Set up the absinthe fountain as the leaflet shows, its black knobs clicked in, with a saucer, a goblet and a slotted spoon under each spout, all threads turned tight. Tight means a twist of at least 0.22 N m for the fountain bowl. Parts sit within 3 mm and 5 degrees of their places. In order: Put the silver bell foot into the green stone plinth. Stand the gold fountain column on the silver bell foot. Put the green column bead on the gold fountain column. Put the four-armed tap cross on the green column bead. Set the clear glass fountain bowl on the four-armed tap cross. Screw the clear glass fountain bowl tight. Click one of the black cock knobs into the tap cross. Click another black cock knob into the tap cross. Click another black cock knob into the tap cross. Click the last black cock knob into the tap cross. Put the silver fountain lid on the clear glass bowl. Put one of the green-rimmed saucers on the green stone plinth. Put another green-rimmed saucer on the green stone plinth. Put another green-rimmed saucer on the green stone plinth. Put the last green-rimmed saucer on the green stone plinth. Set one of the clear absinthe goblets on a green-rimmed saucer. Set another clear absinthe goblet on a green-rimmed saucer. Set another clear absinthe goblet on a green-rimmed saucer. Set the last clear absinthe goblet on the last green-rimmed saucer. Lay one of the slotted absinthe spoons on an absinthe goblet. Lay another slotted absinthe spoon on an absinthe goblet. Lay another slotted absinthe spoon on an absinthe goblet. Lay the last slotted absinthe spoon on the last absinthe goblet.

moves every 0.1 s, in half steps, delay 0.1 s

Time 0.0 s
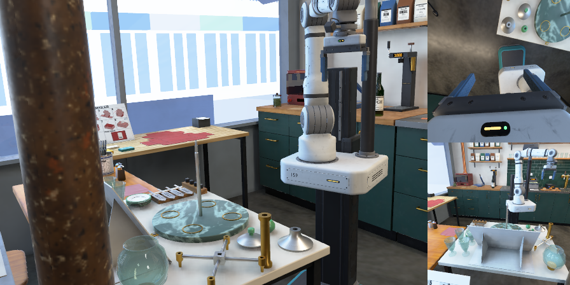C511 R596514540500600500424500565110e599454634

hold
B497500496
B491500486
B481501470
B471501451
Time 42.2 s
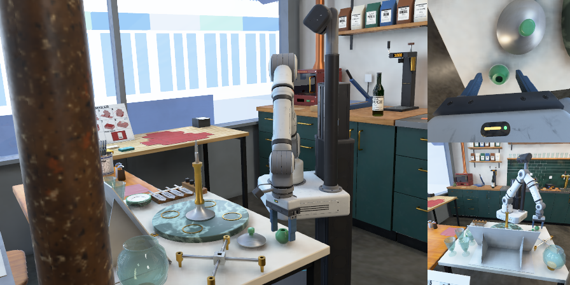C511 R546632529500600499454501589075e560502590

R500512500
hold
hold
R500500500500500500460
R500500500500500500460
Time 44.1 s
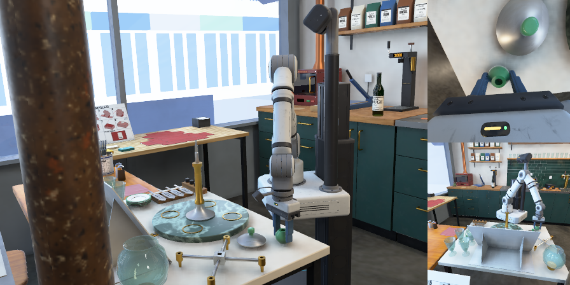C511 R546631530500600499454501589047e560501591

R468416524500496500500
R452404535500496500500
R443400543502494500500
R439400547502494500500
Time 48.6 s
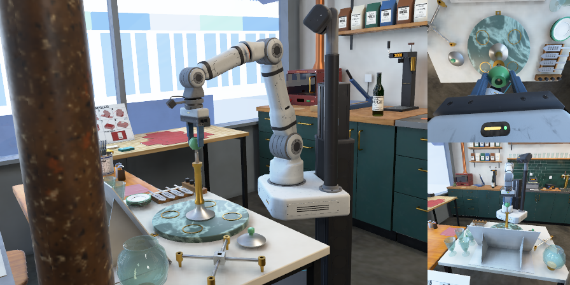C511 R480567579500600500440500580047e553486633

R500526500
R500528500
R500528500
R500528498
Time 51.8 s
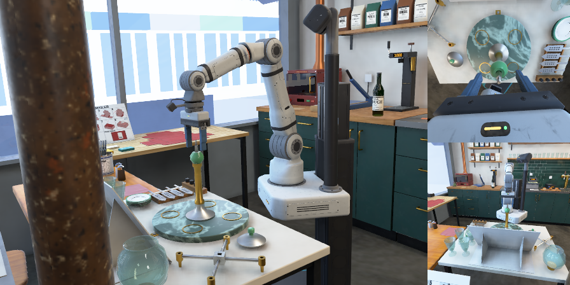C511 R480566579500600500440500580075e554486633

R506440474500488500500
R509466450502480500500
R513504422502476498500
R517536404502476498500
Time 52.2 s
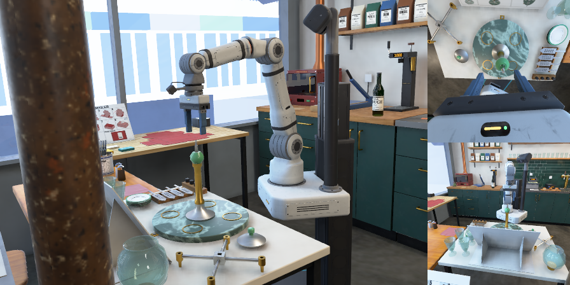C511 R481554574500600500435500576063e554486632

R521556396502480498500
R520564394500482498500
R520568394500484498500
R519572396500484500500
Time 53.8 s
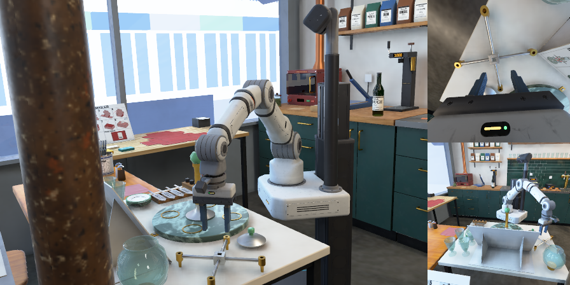C511 R495614496501600501403500526053e536528573

R500530484496494500500
R500510494498498500500
hold
hold
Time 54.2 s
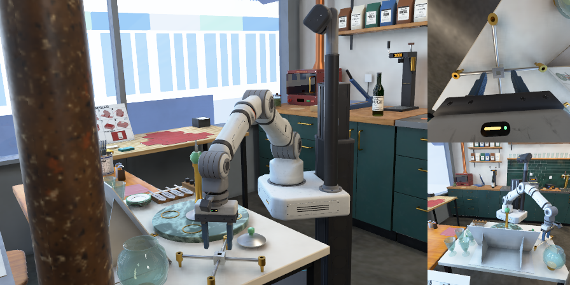C511 R495620492500600500402500522053e535530571

R504516506
R506530510
R506534508
R502526502
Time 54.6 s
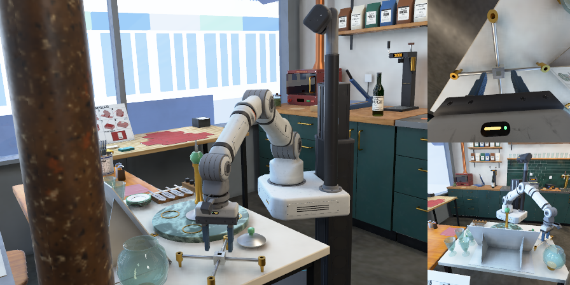C511 R496624494500600500402500522053e535531571

R502516500
hold
hold
R500498502500500500460
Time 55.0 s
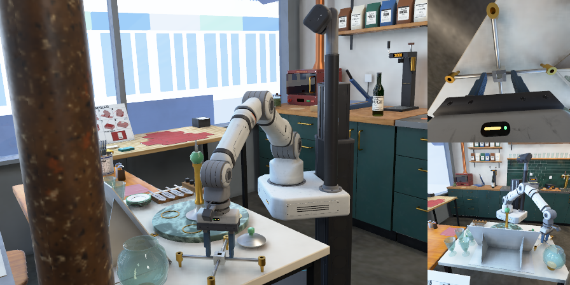C511 R496627494500600500402500522053e535531571

R500500500500500500460
R500500500500500500460
R500500500500500500460
R500498500500500500460
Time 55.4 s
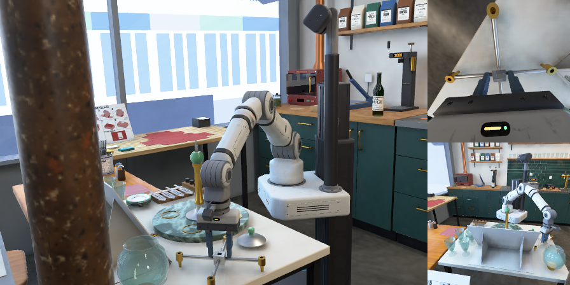C511 R496627494500600500402500522032e535531571

hold
hold
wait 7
R500478502
R500458504
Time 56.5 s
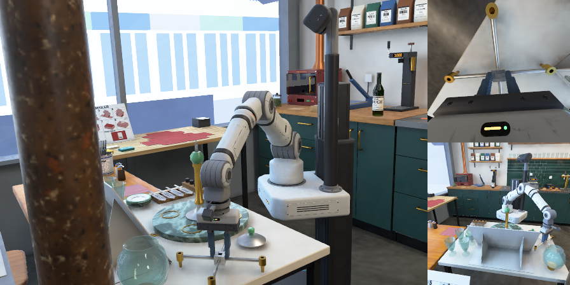C511 R496627494500600500402500522030e535531571

R498430516
R496414530
R491400550
R489396568
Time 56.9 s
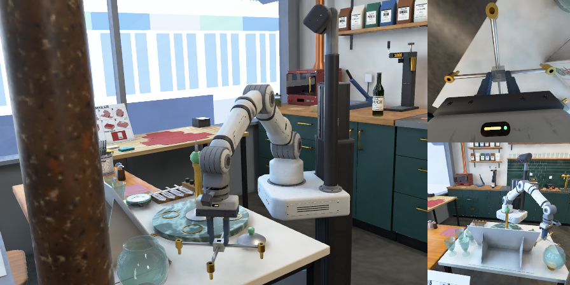C511 R495613498500600499402500522030e537521578

R487400582
R487402586
R485406590
R485408592
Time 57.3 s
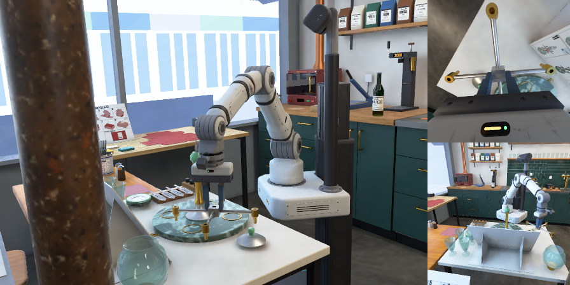C511 R493593513500600499402500522030e540506593

R483410594
R483410592
R481412592
R481412592
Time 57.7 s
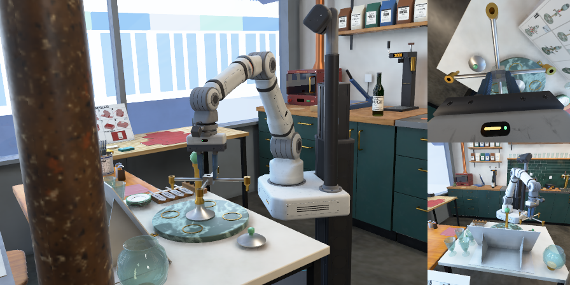C511 R490576532500600499402500522030e544496608

R479414594
R475416596
R471418598
R467422598
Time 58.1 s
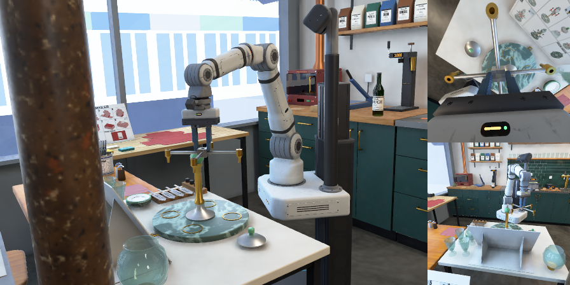C511 R486561548500600499402500522030e547491618

R465426597
R465434591
R469446574
R477462554
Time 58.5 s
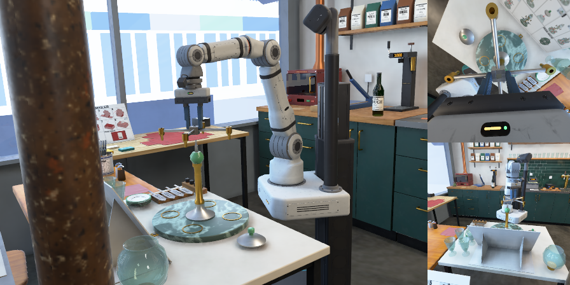C511 R478545569500600499402501522030e551487630

R486480528
hold
R500496500
hold
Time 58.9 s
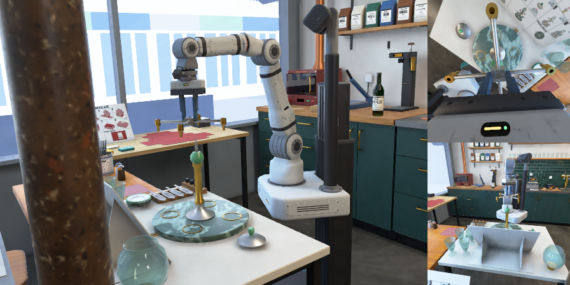C511 R476542574500600499402500522030e551487631

hold
R510512512500498500500
R518530524
R522548528
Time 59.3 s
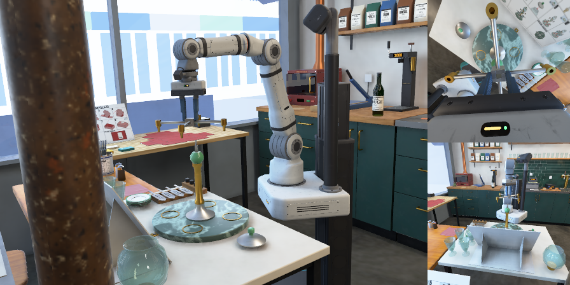C511 R478544576500600500402500521030e553486633

R516556522
R510558512502500500500
R504550506
R502538502
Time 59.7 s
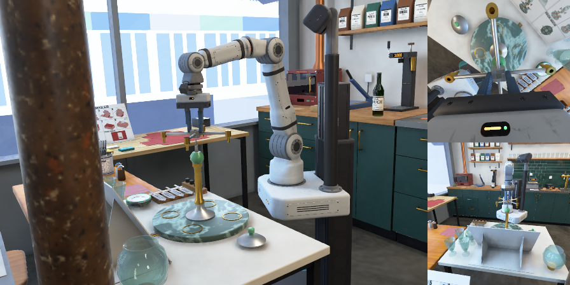C511 R480556580500600500402500521030e555485634

R500530500
R500520500
R500510500
R500504498
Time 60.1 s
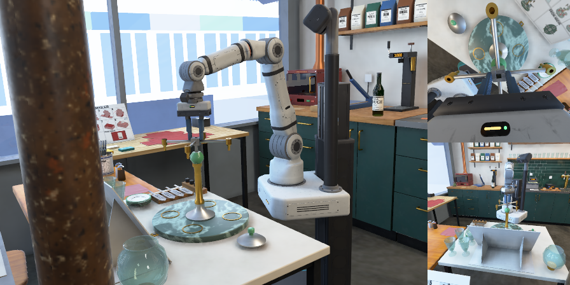C511 R480560579500600500402500521030e555485634

R500502498
R500500496
R500500496
hold
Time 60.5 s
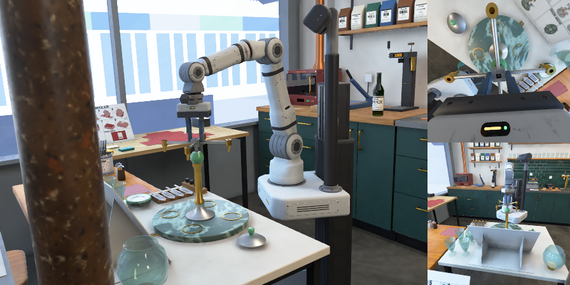C511 R480561579500600501402500521030e554486634

hold
R500504500498498500500
R500510502
R500518504
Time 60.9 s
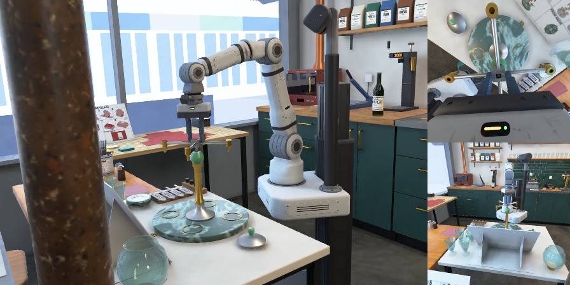C511 R480562579500600500402500520030e554486634

R500520502
R500520502
R500516500
hold
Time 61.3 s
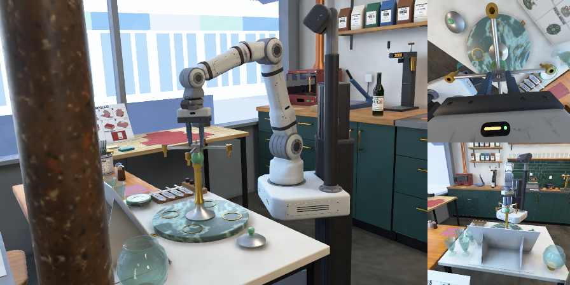C511 R480566580500600500402500520030e554486633

hold
R500498500
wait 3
R500500500500500500524
hold
hold
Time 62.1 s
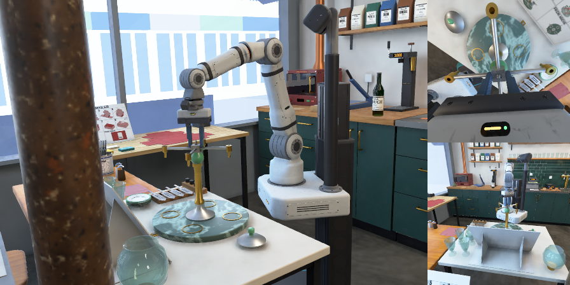C511 R480566580500600500402500520030e554486633

hold
hold
hold
hold
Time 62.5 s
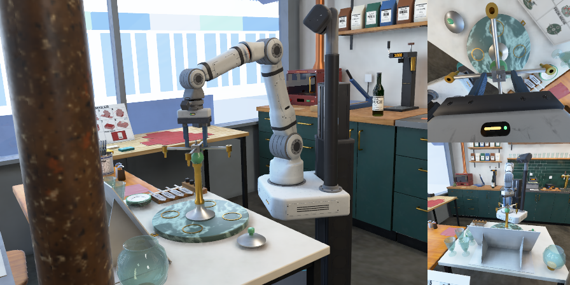C511 R480566580500600500402500520054e554486633

hold
R500476500
R500454500
R500434490494504502500
R496434474488508504500
R487446438478514506500
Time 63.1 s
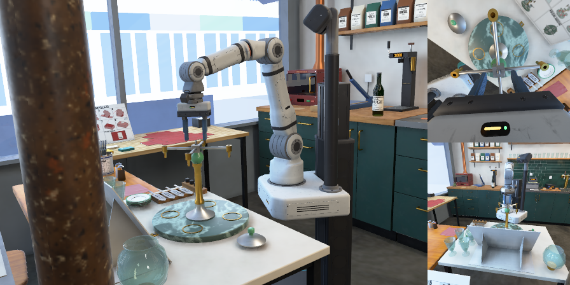C511 R480557578499600498402500522054e555485635

R479464406470520508540
R472488382466522510540
R470504376468522510540
R470516372472520510540
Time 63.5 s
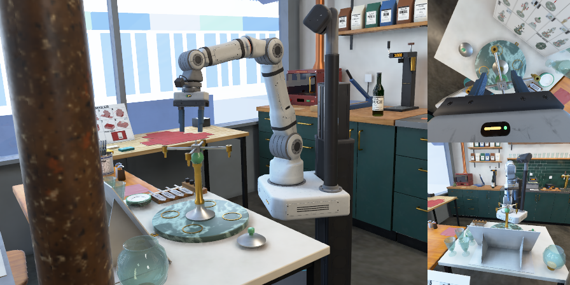C511 R476551560492597479406499535054e552487630

R470524374476518508540
R470530376480516508540
R470532378482516510540
R472534378484514510540
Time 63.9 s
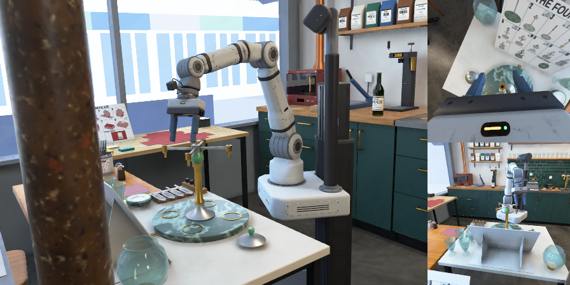C511 R470556535483593467411500546070e545491618

R472536378484512508533
R472538380486510508500
R470540382486510508500
R472542382486510510500
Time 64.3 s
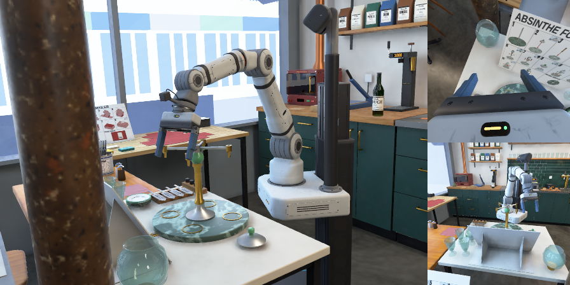C511 R464563511475588460415500553106e538500604

R470546384486510510500
R468550386486510510500
R464554390486512510500
R460560395484512510500
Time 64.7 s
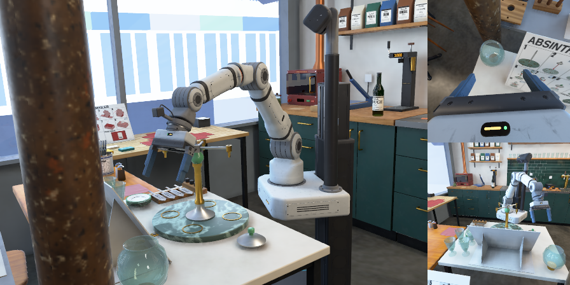C511 R458572488466583455419500559108e532514588

R461564399484512512500
R461568407486512512500
R463570417486512512500
R471566440488510510500
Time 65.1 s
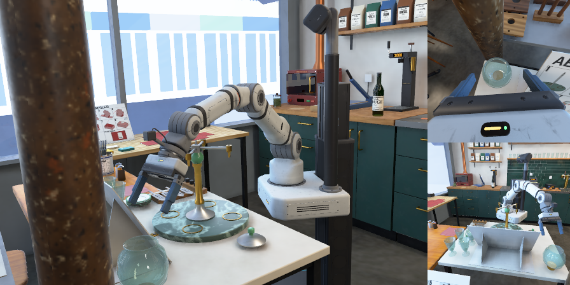C511 R451585469457576451425500566108e527533574

R482552466492508508500
R492528486494504506500
hold
hold
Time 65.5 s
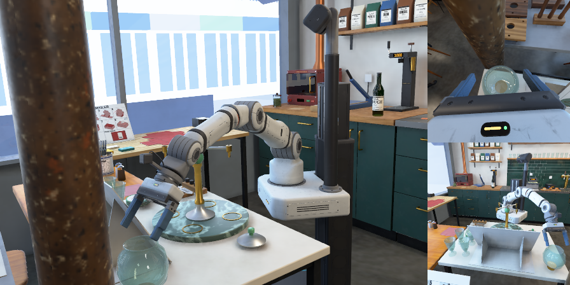C511 R447594463451571449428500569108e526540571

hold
hold
hold
R502510504
R504522506
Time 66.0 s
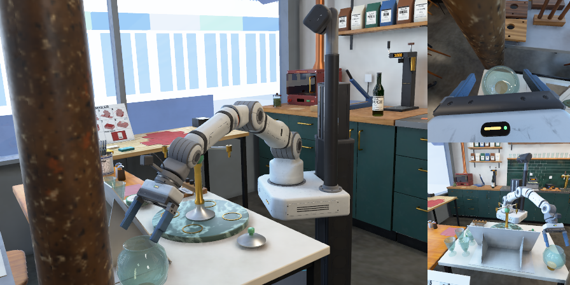C511 R447594463451571449428500569108e526539571

R504528506
R502528502
R502524500
R500522500
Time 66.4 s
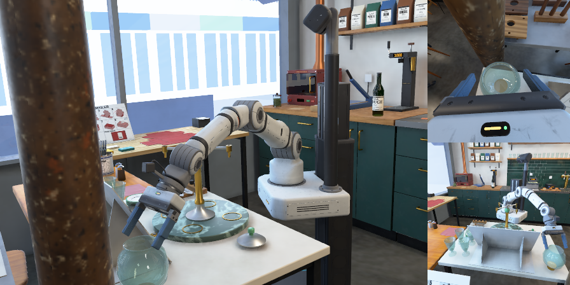C511 R448600464451571449428500569108e526539571

hold
R500504500
hold
R502498500500500500460
R500500500500500500460
R500498500500500500460
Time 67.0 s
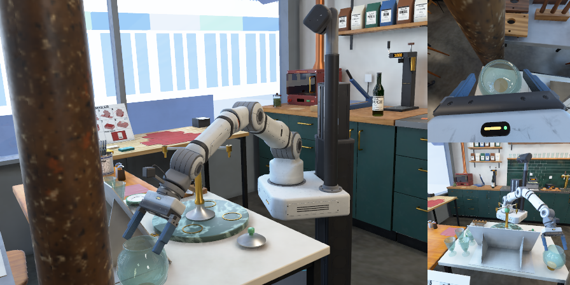C511 R448601463451571449428500569108e526540571

R500500500500500500460
R500498500500500500460
R500500500500500500460
R500500500500500500490
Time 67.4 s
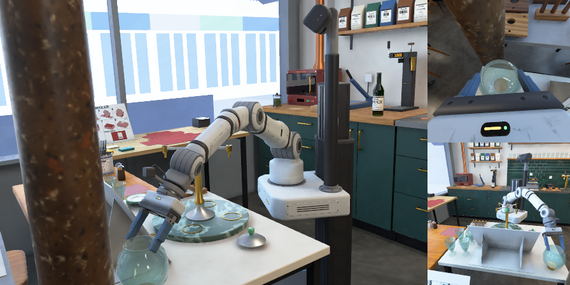C511 R448601463451571449428500569080e526540570

R500500500500500500490
R500500500500500500490
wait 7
R500502500
hold
hold
R498484500
R502464502502502500500
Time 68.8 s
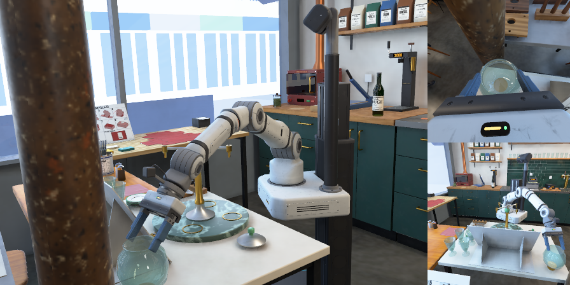C511 R448601464451571449428500569080e526540571

R512434514
R526416532498502502500
R541406551
R549406563498502500500
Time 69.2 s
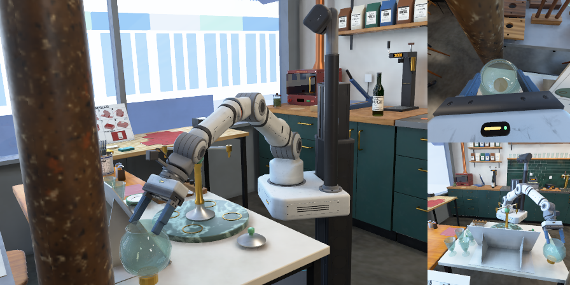C511 R452587469450571450429500570080e530527576

R555408573500504500500
R553412581500508500500
R551418587500514500500
R549420591500518500500
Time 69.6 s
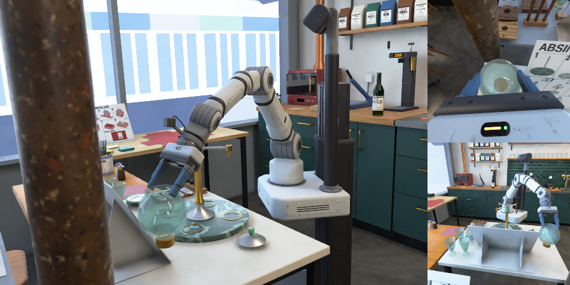C511 R461572482448571452431500573080e538512587

R549426593500522500500
R547426597500526500500
R545430601500530500500
R543430603500532500500
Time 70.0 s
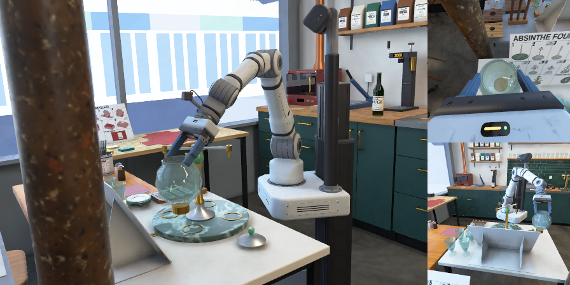C511 R472556503441571462446499584080e551495606

R545432603498534500500
R545432603498538500500
R546434605500542500500
R544434607500546500500
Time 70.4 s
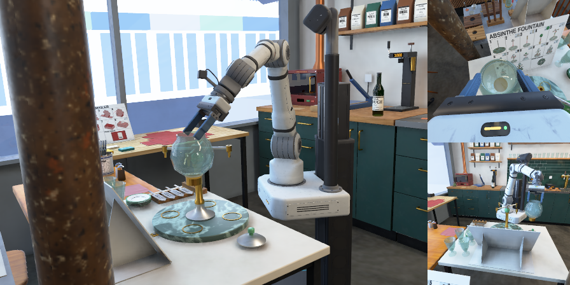C511 R481543524433571478469500595080e560487621

R542436609500550502500
R542440613500554502500
R540442617500556500500
R540444617498558500500
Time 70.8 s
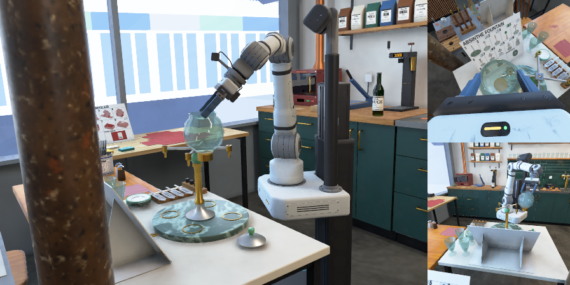C511 R490531546430571503504499600080e566484631

R536448618498554500500
R534452610500548502500
R527462590500536502500
R521472564500524500500
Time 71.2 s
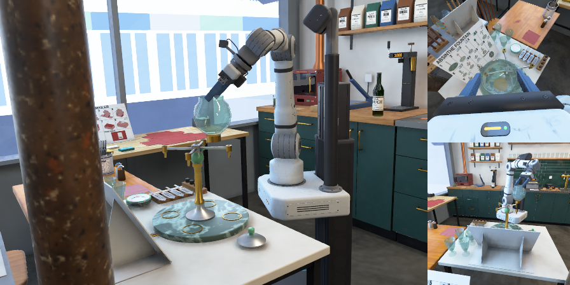C511 R496522568434571525535500594080e570483640

R510484532500512500500
R504492512
hold
hold
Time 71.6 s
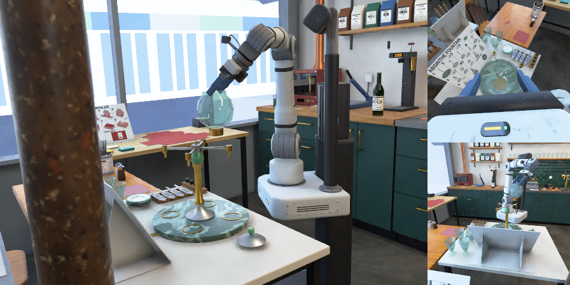C511 R498520572435571528540500592080e571483642

hold
R482500506
R466500514
R450502523
R446504525
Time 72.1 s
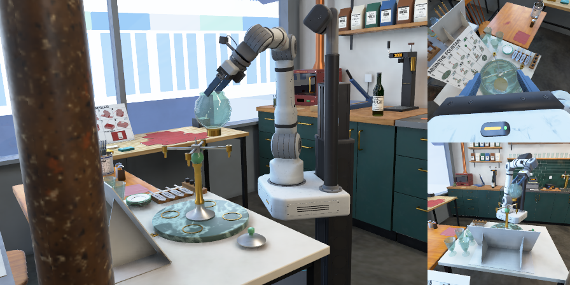C511 R493521574435571528540500592080e570483642

R444506525
R446510525
R458512519
R474514512
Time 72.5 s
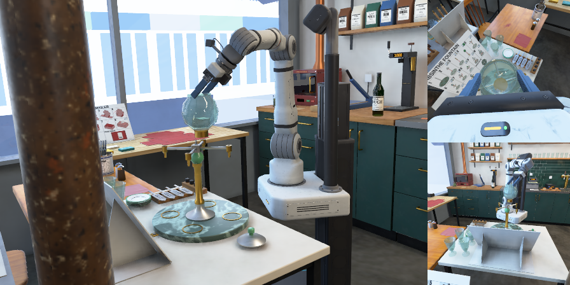C511 R483522578435571528540500592080e570483642

R490508504
R498502502
hold
hold
R500500500
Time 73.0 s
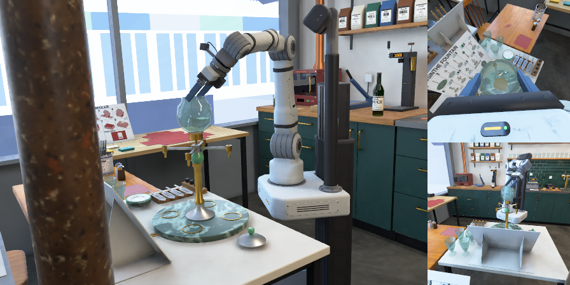C511 R480524580435571528540500592080e569483642

hold
R500502502
R500502502
R502502500
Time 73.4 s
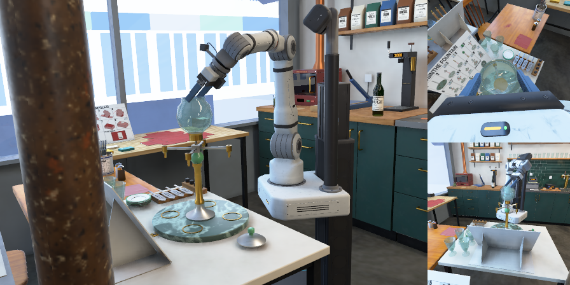C511 R480525580435571528540500592080e569483642

R502502500
R502502500
hold
hold
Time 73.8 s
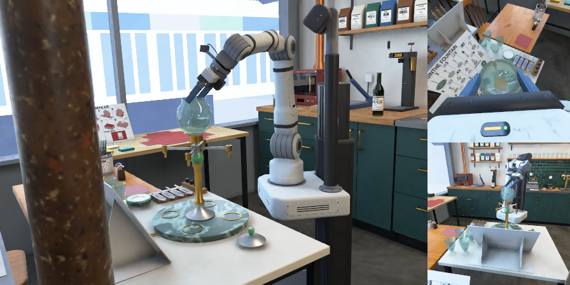C511 R480526580435571528540500592080e569483642

R500502500
R500506500
R500510500
R502508500
R502504500
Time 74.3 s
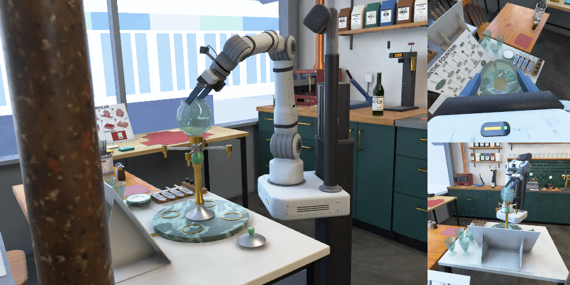C511 R480528580435571528540500592080e569483642

hold
hold
R500498502
hold
hold
hold
R500498500
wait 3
R500500500500500500516
hold
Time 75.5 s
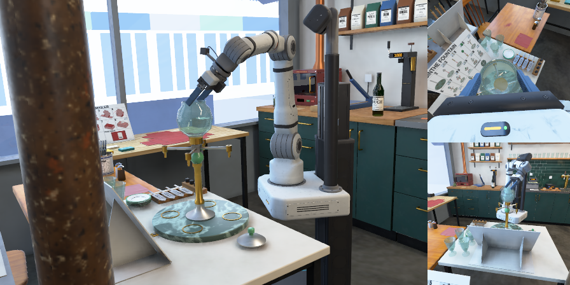C511 R480528579435571528540500592080e569483641

hold
hold
hold
hold
